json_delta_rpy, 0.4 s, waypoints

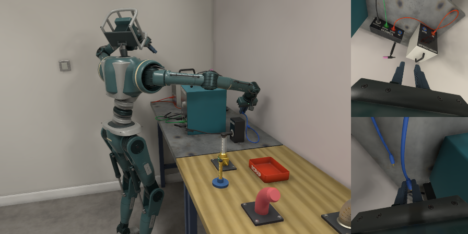R 577 -442 995, 28 52 -81, -89 46 -1, 12. L 442 269 1348, 68 -19 -71, 26 97 -1, 26. Base. Camera -775 -1403 1487, 61 73 -30, 76 -65 -3

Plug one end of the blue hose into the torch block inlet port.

{"right": {"position": {"x": 24.0, "y": 49.2, "z": 136.3}, "rotation": {"roll": 4.0, "pitch": -1.8, "yaw": -18.7}, "grip": 0.00}, "left": {"position": {"x": 14.1, "y": -56.1, "z": -109.4}, "rotation": {"roll": 3.1, "pitch": 10.9, "yaw": -11.0}}, "base": {"forward": 0.0, "left": 0.2, "turn_left": 0.0}}
